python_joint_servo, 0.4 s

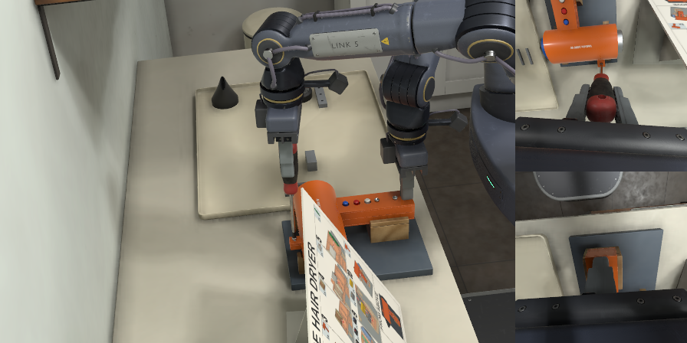R joints -55 51 -11 100 -7 44 52, 345 101 859, 0 0 -100, 0 100 0, 0. L joints 0 39 20 71 -33 80 15, 556 169 1000, 0 1 -100, 17 99 1, 31. Torso joints 484. Base. Camera 617 1322 1810, -1 -81 -58, -99 7 -9
right.servo_j([-0.959, 0.895, -0.198, 1.753, -0.119, 0.763, 0.907])
right.gripper.move(0.000)
left.servo_j([0.008, 0.686, 0.352, 1.237, -0.574, 1.389, 0.254])
left.gripper.move(0.031)
torso.move(0.484)
base.move(0.000, 0.000, 0.000)

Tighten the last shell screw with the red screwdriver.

right.servo_j([-0.958, 0.899, -0.198, 1.753, -0.119, 0.757, 0.906])
left.servo_j([0.104, 0.716, 0.521, 1.240, -0.671, 1.431, -0.550])
left.gripper.move(0.000)
